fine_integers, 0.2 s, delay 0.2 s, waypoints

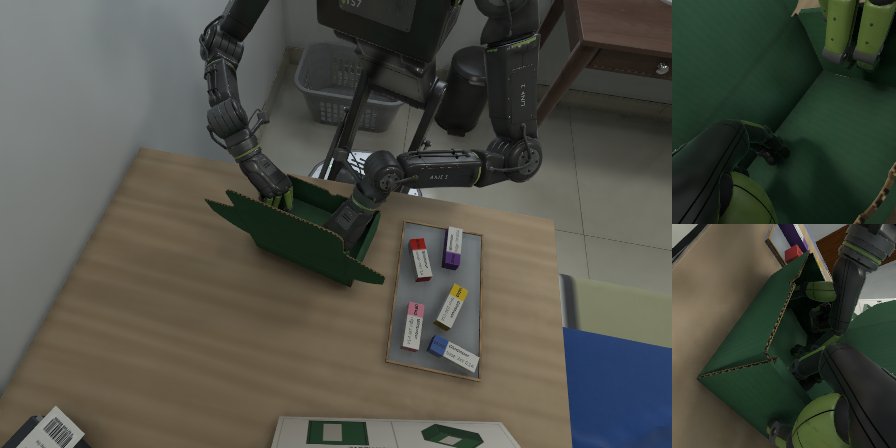R 468 -46 47, 39 7 -92, -4 100 6, 11, tips 16 35 123, 24 62 124, 6 62 124, -10 44 55, -22 42 51. L 458 114 16, 1 -1 -100, -95 32 -1, 76, tips 14 0 124, 24 -90 125, 6 -91 125, -10 -41 62, -22 -40 56. Base. Camera 778 271 798, -41 -20 -89, -48 88 2
46760,-4621,4709,-414,27362,915,1149,1552,3542,12296,2368,6204,12422,599,6179,12373,-1007,4369,5536,-2197,4200,5085,45817,11353,1637,-18353,25432,-183,7565,1390,31,12384,2365,-8962,12544,608,-9106,12466,-1036,-4050,6181,-2158,-3987,5614,0,0,0

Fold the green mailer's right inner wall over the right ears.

46543,-4691,2717,-322,27561,-269,95,1542,4091,12215,2268,5904,12422,599,5969,12364,-989,4286,5678,-2121,4107,5251,45473,11538,81,-18393,25450,-91,6046,1490,-469,12484,2365,-9062,12544,675,-9080,12559,-968,-4070,6181,-2152,-3993,5699,1,-11,-7
